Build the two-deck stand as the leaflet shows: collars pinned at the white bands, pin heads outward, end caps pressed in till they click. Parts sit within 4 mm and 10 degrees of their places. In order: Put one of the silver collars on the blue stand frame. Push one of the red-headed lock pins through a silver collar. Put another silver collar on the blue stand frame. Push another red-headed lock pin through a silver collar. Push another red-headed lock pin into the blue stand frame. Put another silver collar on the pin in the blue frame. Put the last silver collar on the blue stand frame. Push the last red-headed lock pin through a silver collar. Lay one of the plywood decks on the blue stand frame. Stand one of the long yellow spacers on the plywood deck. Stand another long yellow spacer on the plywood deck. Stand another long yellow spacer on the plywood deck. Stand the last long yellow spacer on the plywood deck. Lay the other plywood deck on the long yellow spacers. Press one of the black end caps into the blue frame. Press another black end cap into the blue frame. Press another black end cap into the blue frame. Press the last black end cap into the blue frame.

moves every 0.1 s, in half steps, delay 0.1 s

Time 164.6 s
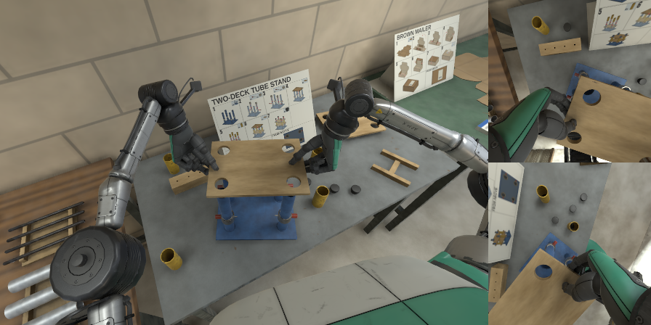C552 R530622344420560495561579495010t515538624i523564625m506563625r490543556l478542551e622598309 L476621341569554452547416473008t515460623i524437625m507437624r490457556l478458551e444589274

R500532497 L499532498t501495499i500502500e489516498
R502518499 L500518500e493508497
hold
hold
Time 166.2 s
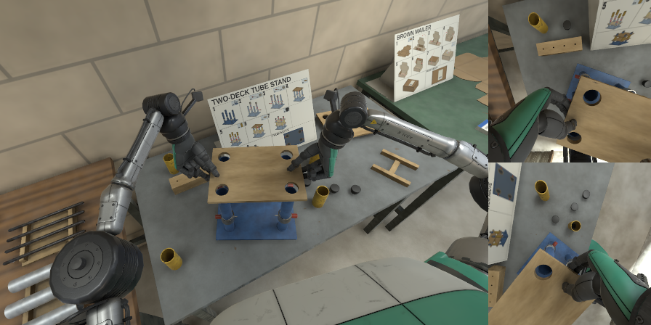C552 R530629344420560495560580495010t515539624i523564625m506563625r490543556l478542551e623599308 L476629341569555452548416473008t515460624i524436625m507437624r490457556l478458551e442592273

L500500500
R502500499
hold
hold
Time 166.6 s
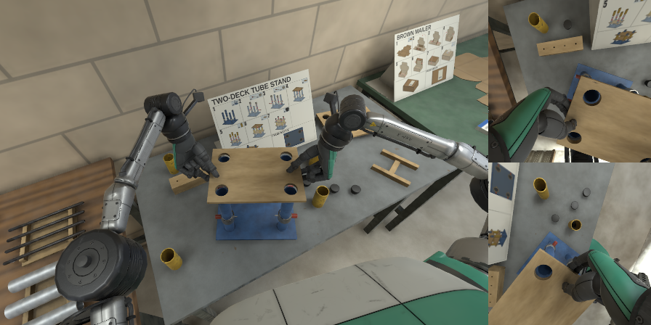C552 R529631344420559496559580494010t515539624i523564625m506563625r490543556l478542551e624599307 L475629341567555451548417473008t515460624i524436625m507437624r490457556l478458551e443592274

R502502499 L500502500
R502506499 L500506500
R500508497499502498500 L500510500
R499508498 L500510500
R500508500 L499508498
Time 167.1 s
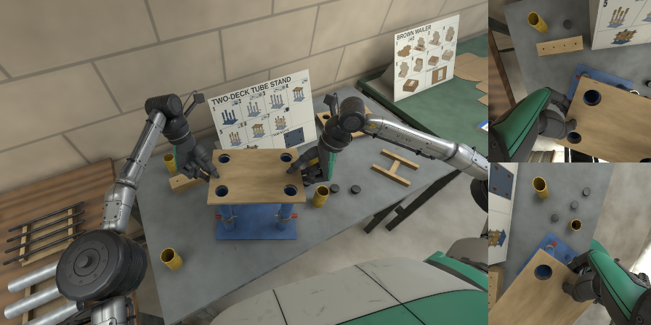C552 R529632344420559496560580494010t515539624i523564625m506563625r490543556l478542551e624600307 L475631342567555451548417473008t515460624i524436625m507437624r490457556l478458551e443593274

R500508500 L499508498
R502506499 L500506500
hold
hold
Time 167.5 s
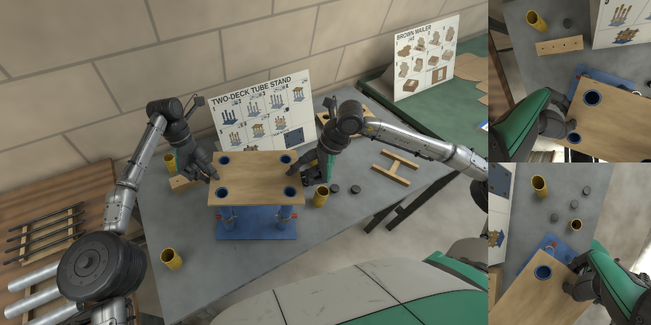C552 R529634344420559496560580493010t515539624i523564625m506563625r490543556l478542551e624600307 L475633342567555451548417473008t515460624i524436625m507437624r490457556l478458551e443594274

R500510500t501509497i500498499 L500510497
R500524500502498499500 L500522497
R500534500 L499534498
R502540499500500500500 L499542498
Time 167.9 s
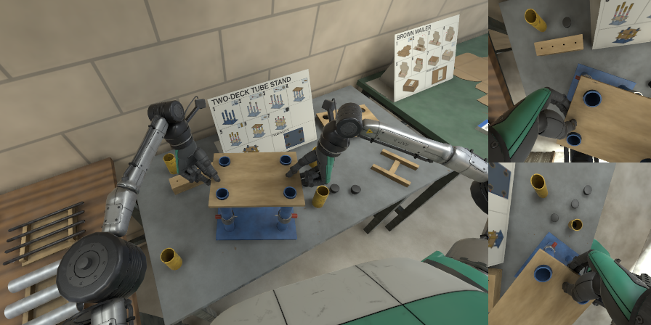C552 R529637344420560496560580494010t515539624i523564625m506563625r490543556l478542551e624600307 L475635341568555451548417473008t515460624i524436625m507437624r490457556l478458551e442595274

R500546497 L499548498
R500550497 L500550500
R502550499 L500550500
R500550500 L502550499
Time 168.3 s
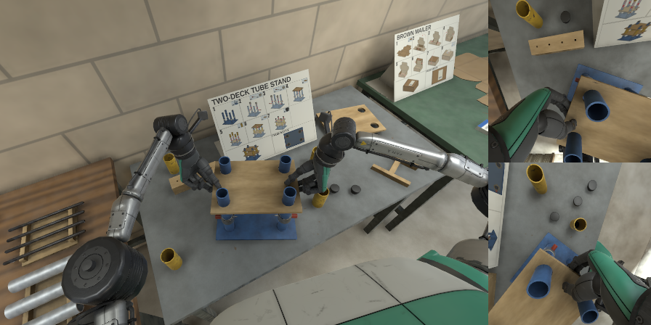C552 R529645343420559496559580494010t515539624i523564625m506563625r490543556l478542551e625602306 L475644341568555451548417473008t515460624i524436625m507437624r490457556l478458551e441601274

R500550500 L499550498e498518497
R500550500 L499550498e499516498
R502544499 L500544500e503518498
R502536499 L500538500e506518501
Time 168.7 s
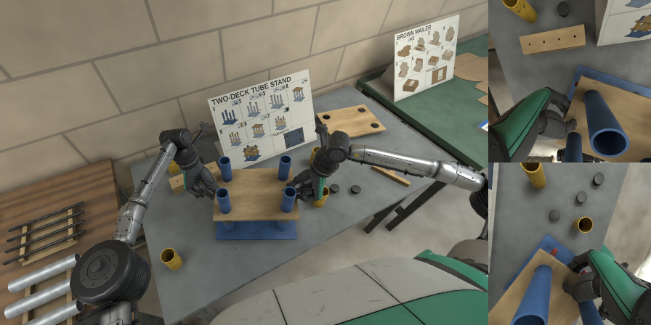C552 R529658344420559496560580494010t515539624i523565625m507564625r490543556l478542551e625604306 L475657341568555451548417473008t515460624i524436625m507437624r490457556l478458551e441605273

R502526499 L500526500e503510498
R499518498 L500518497
hold
hold
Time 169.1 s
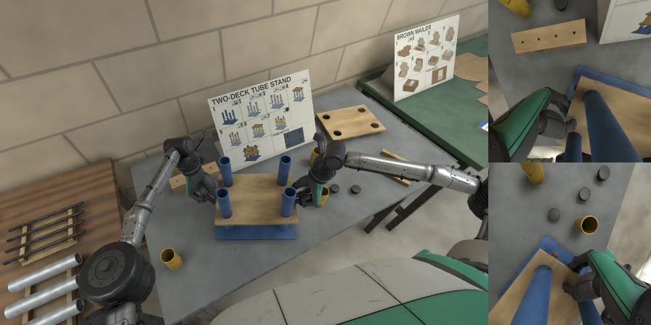C552 R530664344420559496560580494010t515539624i523564624m507564625r490543556l478542551e625605306 L476663341568555451548417473008t515460624i524437625m507437624r490457556l478458551e442608273

R502498499 L500498500
hold
hold
Rt502507498m499493497 Lt502494498
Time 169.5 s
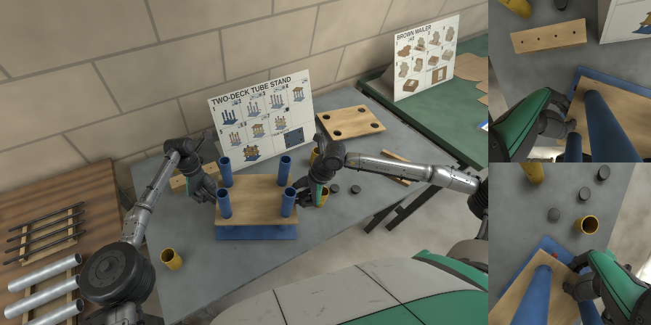C552 R529665344420560496560580494010t515539624i523565624m507564625r490543556l478542551e625605306 L476664341568555451548417473008t515460624i524437625m507437624r490457556l478458551e442608274

R500500500500500500500t501503499i500499500m500497499 Lt501497499i500501500m500503499
Rt499500500i500501500m501500500 Lt500501500i500499500m500499500
Rt500499500m500501500
Rt500498500i500502500m500502500 Lt500502500i500499500m500499500
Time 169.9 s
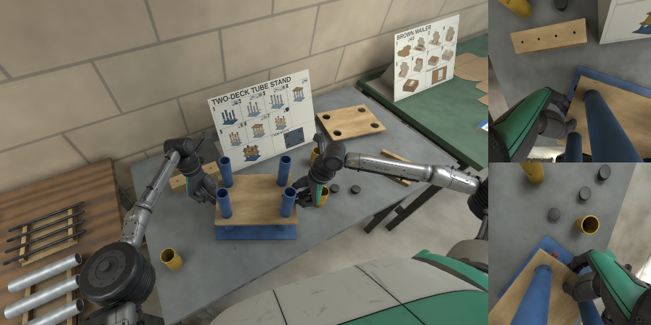C552 R529665344420559496559580494011t515539624i523565625m506564625r490543556l478542551e625606306 L475664341568555451548417473009t515460624i524436625m507436625r490457556l478458551e442608273

Rt500498500i500502500m500502500 Lt500503500i500498500m500498500
Rt500497500i500503500m500503500 Lt500504500i500497500m500497500
Rt500496500m500503500 Lt500510501i500495500m500495500r500501502l500500502
Rt500494500i500501500m500501500r500499502l500499501 Li500497500m500497500r500502506l501502505
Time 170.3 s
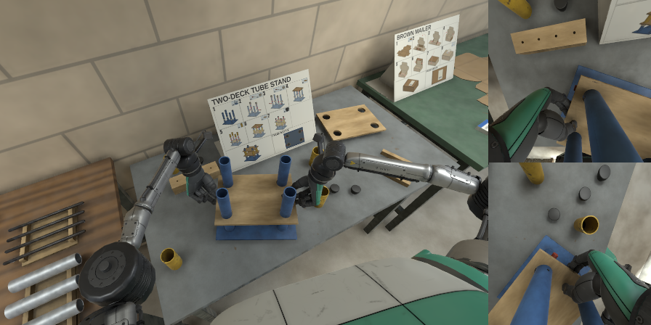C552 R530665344420559496560580494015t515536624i523567625m507566625r490543556l478542551e625606306 L475664341568555451548417473014t515463624i524434625m507433625r490457556l478458551e442608273

Rt500493500m500499500r500498504l500499504 Lt500507500i499500500m500499500r500501504l501503505
Rt500494500i500498500r500497505l500499503 Li499503500m500502500r500503504l501502505
Ri500498501r500499506l501499505 Lt500502500m500503500r500502504l500500503
Li500501500l500500502
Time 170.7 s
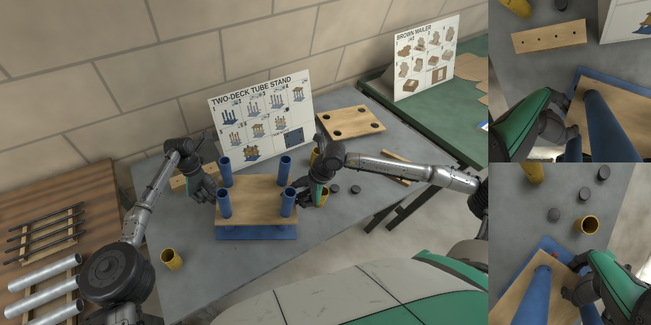C552 R530665344420560496560580494024t514530624i523569625m507568625r490541559l478540553e625606306 L475663341568555451549417473026t515472624i524431625m507430625r490459561l479460556e442608273

Rt501499500r500500504l500500503 Ll500500502
Rl500500502 Lr500499502
Rr500500502
R512498499r500500501 L487500499
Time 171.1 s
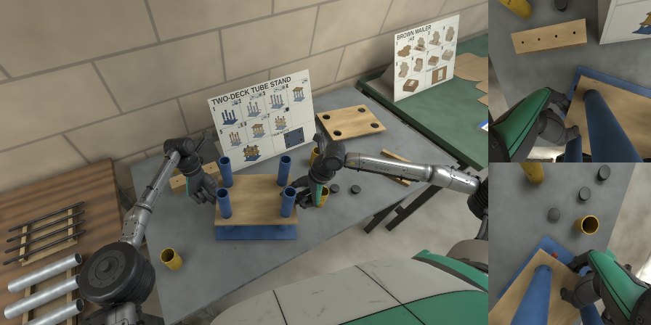C552 R529665344420560496560580494025t515527624i523567626m507567625r490540565l478540558e625606306 L475663341568555451549417473026t515474624i524433625m507433625r490460565l478461559e442608273

R529498499l501500501 L467500499
R540494498 L456490497
R542484500 L457474499
R536460502 L462448495504502499500
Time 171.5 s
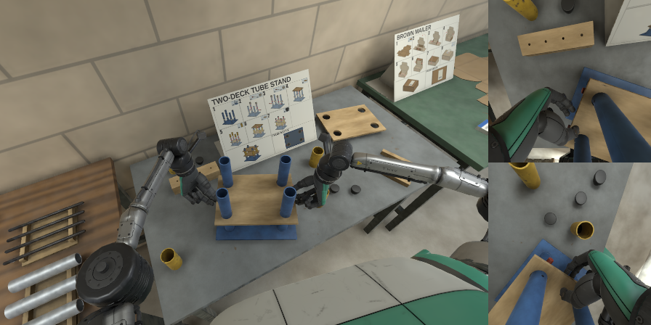C552 R535665343420559496560580494025t515527624i523567626m507567625r490540566l479540559e628604302 L470663341568555451548417473026t515474624i524433625m507433625r490460566l478460560e441608273

R527434503t500499500i500501500m500501500 L469422491507504500500t500501500m500499500
R523434515506494495500t500494500i500507500m500506500 L468432476516510501500t500506500i500494500m500493500
R526458536517486490500t500488500i500512500m500512500 L468470459528518502500t500512500i500488500m500488500e405484430
R525478549525480487500t500484500i500516500m500516500 L466498446537522500500t500516500i500484500m499484500e396498410
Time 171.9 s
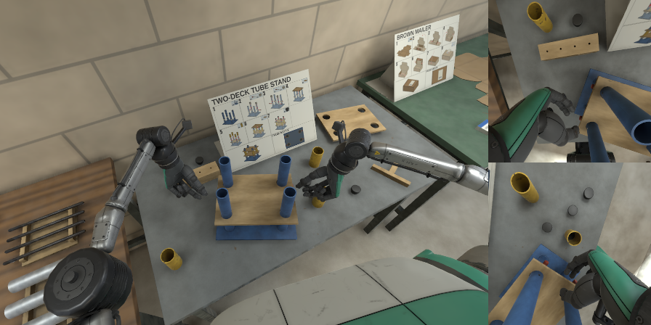C552 R541655344420560496560580495027t515526624i523568626m507568625r490540566l479540559e632601298 L463651340566558452548418468027t515474624i524432625m507432625r490460566l478460560e432602268

R528492563532476482500t500487500 L462512436544526500500i500488500e400510392
R533510580538470478500 L458520424553530501500m500494500
R537524589544466476500 L456528416557534504500
R537528592547466476500 L456528411558536502500
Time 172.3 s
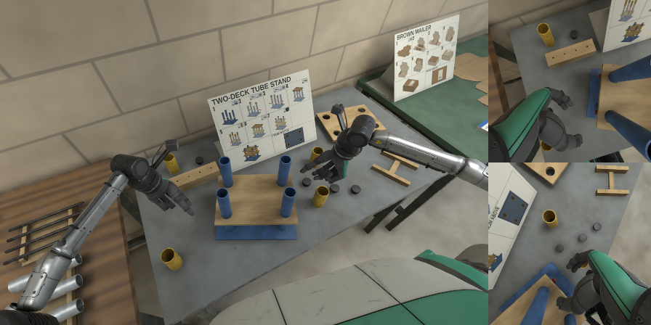C552 R549652359430572497569568526060t515509624i524584626m507584625r490540566l479540559e630602300 L453653326557574463538437432060t515491624i524415626m506415625r490460566l478460560e409604245

R538528594549466475500 L456528411558536502500
R539528592547466473500 L456530411557536504500
R537528589546468475500 L461528422548530502500
R535526583545470477500 L470522441537522500500
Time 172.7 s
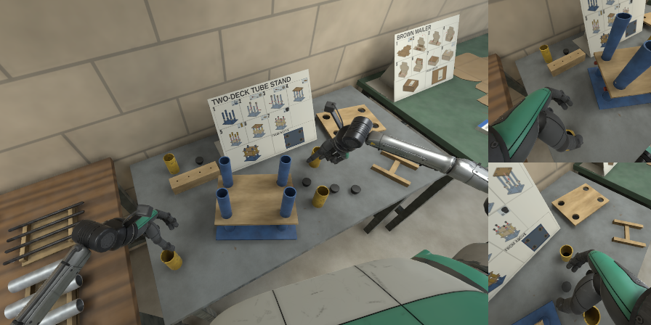C552 R558658379446584506567539563062t515508624i523585626m507585625r490540566l479540559e629603301 L443659308548587485516475405061t515491624i524415626m507415625r490460566l478460560e399608210

R530522569538474480500 L480512465523514501500
R522518551527480486500 L492506486
R512512531517488493500 L499502498502502499500
hold
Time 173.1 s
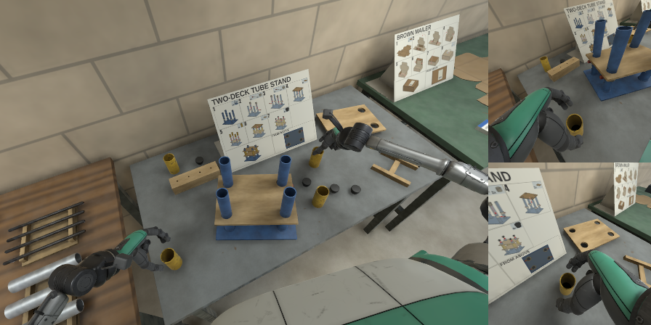C552 R566663394456588518556511582062t515508624i523585626m507585625r490540566l479540559e628605302 L438663300547588497505494400061t515491624i524415626m507415625r490460566l478460560e400607195

hold
hold
R500502500 L500502500
R503518500502502499500 L501516502499498498500
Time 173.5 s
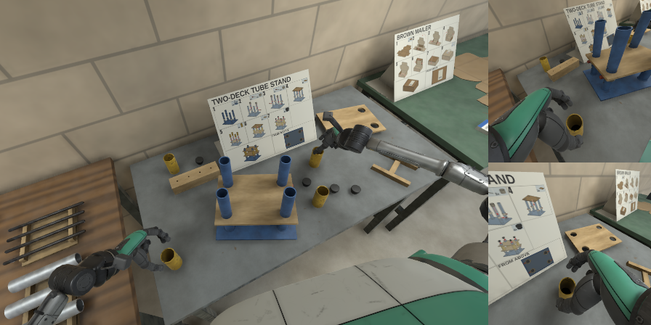C552 R566664396457588520554507584062t515508624i523585626m507585625r490540566l479540559e628605302 L438663300547588497505494400061t515491624i524415626m507415625r490460566l478460560e400608195

R504532502503502498500 L504532502
R503538500 L504536502
R502536499e496500505 L503534500
R502532499 L500530500
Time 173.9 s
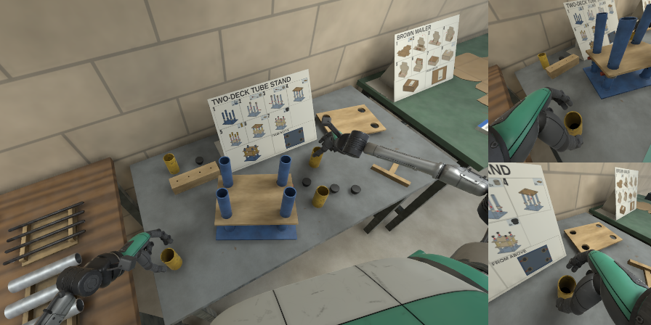C552 R567669396458588522555505583062t515508624i523585626m507585625r490540566l479540559e628606302 L439668301548588497505493400061t515491624i524415626m507415625r490460566l478460560e400609196

R502524499 L500526500
R500518497 L500516500
R500504500
hold
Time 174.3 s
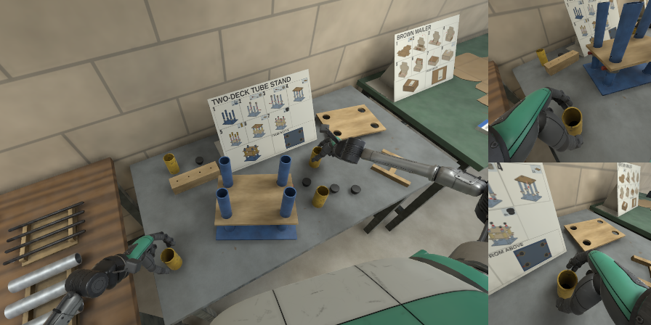C552 R567675396458588522555506583062t515508624i523585626m507585625r490540566l479540559e627607303 L439674301548588497506494400061t515491624i524415626m507415625r490460566l478460560e400611197

hold
Rt500506500i500496500m500495500 Lt500493500i500504500m500505500
hold
Rt500506500i500496500m500495500 Li500504500m500505500
Rt500504500i500495500m500495500 Lt500496500i500505500m500505500
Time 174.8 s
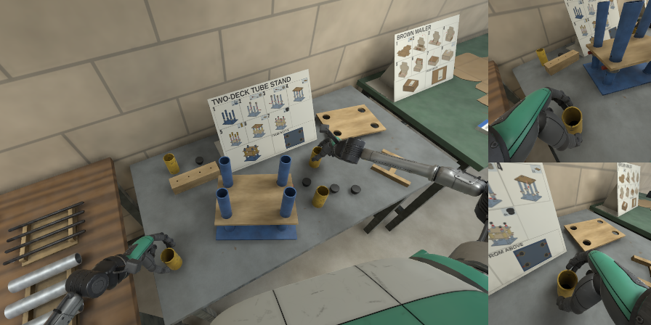C552 R567675396458588522555505583054t515512624i523582626m507581625r490540566l479540559e627607303 L439674301548588497506494400053t515486624i524418626m507419625r490460566l478460560e400611197

Rt500504500i500495500m500495500 Lt500496500i500505500m500505500
Rt500504500i500495500m500495500 Li500505500m500505500
Rt500504500i500494500m500495500 Lt500496500i500505500m500505500
Rt500504500i500494500m500495500 Lt500496500i500506500m500505500
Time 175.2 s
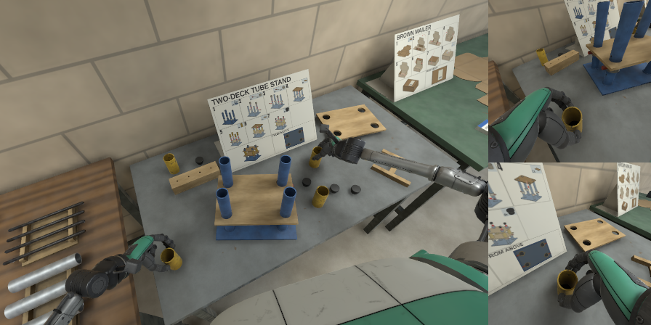C552 R567675396458588522555505583044t515517624i523576626m507575625r490540566l479540559e627607303 L439674301548588497506494400043t515482624i524423626m507425625r490460566l478460560e400611197

Rt500504500i500494500m500498500 Lt500496500i500506500m499500500
Rt500499500i500494500m499500500 Lt500500499i500501500m500501500
Rt500506499i500496499m499496499r500500499 Lt500492499i500503499m500504499r500500499l501500499
Rt501515497i499494498m500492498r500500497l500500498 Lt501485497i499507498m500508498r500500497l501500497
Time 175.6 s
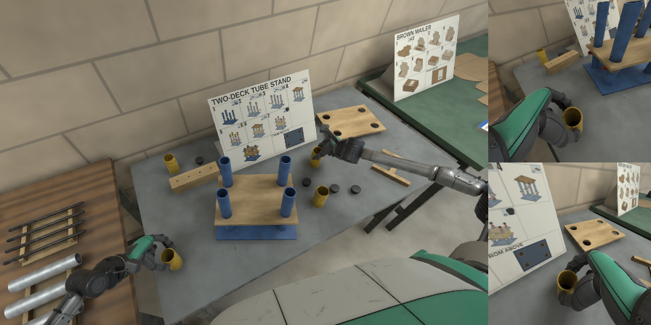C552 R567675396458588522555505583039t515518624i524571626m506573626r490540566l479540559e627607303 L439674301548588497506494400039t515481625i524427626m506426626r490460566l478460560e400611197

Rm500493498 Lt502479496i499510498m500510497
Ri499494498r500500497l501500497 Lt502480495r500500497l500500497
Rt501515497i499492498m500493498r500500497 Lt502480495i499511498m500511497r500500497l500500498
Rm500492498l501500498 Ll500500498
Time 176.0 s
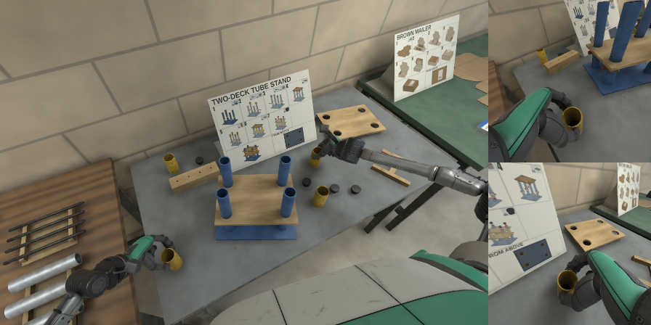C552 R567675396458588522555505583036t515520624i524570625m506572625r490540563l479540557e627607303 L439674301548588497506494400036t515479624i524428625m506428625r490460563l479460556e400611197

Rt501516497r500500497l500500498 Lr500500497l501499498
Rl500500498
Ri499491499r500501497l500500498 Lr500499497l500499498
R500488500t501517497r500501497l500501498 L502488499
R500468500i499491498m500491497l500501498 L500468500l500500498
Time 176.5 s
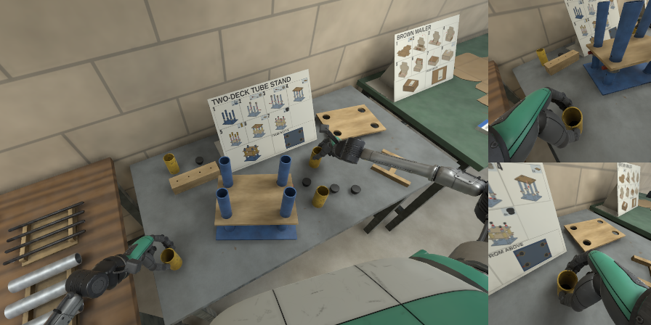C552 R567675396458588522555505583036t515520624i524570625m506571625r490540559l479540554e627607303 L439674301548588497506494400035t515479624i524428626m507428625r490460559l479459553e400611197

R502448499t502519496i499490497r500501498 L500448500
R503436498t503520496m500490497l500501499 L500436500r499499499l500499499
R494428492500494500500t503521495r499501499l500501499 L506430508502498499500e498480501
R482420481500486500500r499502499 L516424523500496497500
